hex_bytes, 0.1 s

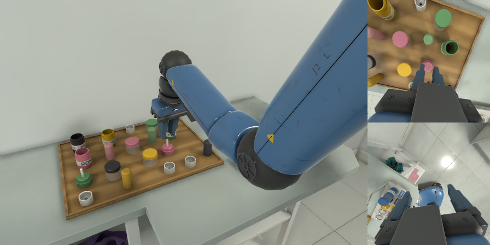R 664 270 692, 0 100 0, 97 0 -24, 94. L -47 393 609, -13 97 20, 84 0 54, 22. Base. Camera 475, 0 51 86, 100 -1 0

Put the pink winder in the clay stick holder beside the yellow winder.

8008008008008008000007E9801874800800800C2C800800800
